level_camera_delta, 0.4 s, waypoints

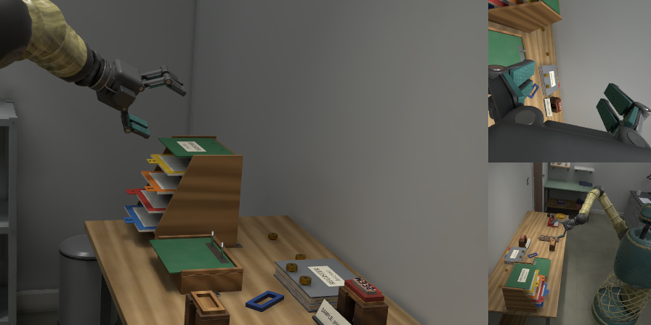R -147 268 1616, 76 45 48, 58 -79 -19, 112. Base. Camera 1467, 2 22 97, 100 -7 0

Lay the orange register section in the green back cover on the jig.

R426560637476491484500 B500500500
